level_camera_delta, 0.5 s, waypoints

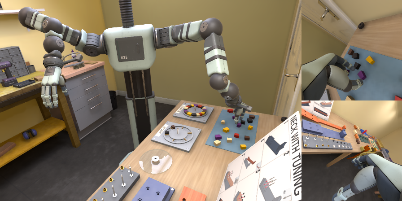R -355 254 602, 0 100 0, 1 0 -100, 81, tips 13 -10 103, 18 89 104, 3 90 105, -11 90 102. L 369 489 728, 0 100 0, -75 0 -66, 17, tips 13 -19 105, 13 -60 105, 5 -36 62, -8 -33 55. Base. Camera 526, -4 43 90, 100 9 0

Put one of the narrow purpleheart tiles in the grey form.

R500500500500500500500 L502519499500500500501t500501500i500500500m500500499r500500500 B500500500
